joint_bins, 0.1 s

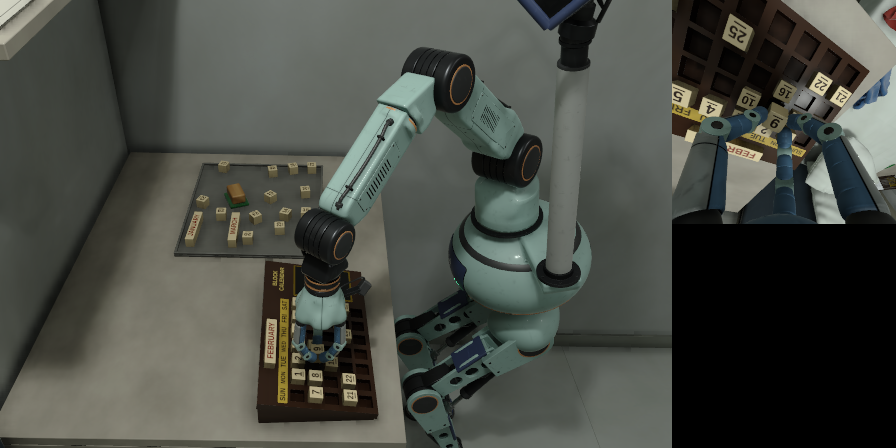R joints -44 33 84 -8 52 -41, 399 409 87, 4 7 -100, 2 100 7, 19, tips 0 -29 148, 9 6 148, -9 6 148. Torso joints 198. Base. Camera 443 1186 960, -7 -80 -60, -100 7 2

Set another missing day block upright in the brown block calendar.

128 128 129 128 125 127 7 128 128 128 128 128 128 128 128 128 128 128 128 128
